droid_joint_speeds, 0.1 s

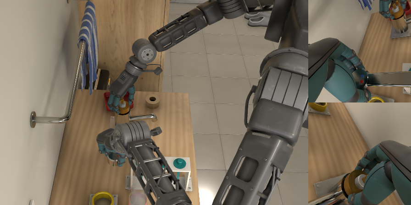R joints 57 30 -89 74 80 -33 -25, 550 -58 110, 0 -1 -100, 43 90 -1, 43, tips 15 18 124, 24 76 125, 6 76 125, -10 42 57. L joints -1 57 -26 123 39 -53 16, 430 236 206, 0 0 -100, -88 47 0, 36, tips 16 -20 124, 24 -71 125, 6 -70 125, -10 -43 56. Torso joints 701. Base. Camera 60 919 1155, 26 -68 -68, -91 -40 5

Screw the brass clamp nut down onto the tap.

[-0.63, 0.00, 0.77, 0.38, -1.97, -0.47, 2.09, 0.71, 0.000, 0.000, 0.000, 0.000, 0.000, 0.000, 0.000, 0.000, 0.000, 0.000, 0.008, -0.011, 0.00, 0.00, 0.00, 0.00, 0.00, 0.00, 0.00, 0.79, 0.000, 0.000, 0.000, 0.000, 0.000, 0.000, 0.000, 0.000, 0.000, 0.000, 0.000, 0.000, 0.000, 0.000, 0.000, 0.00]
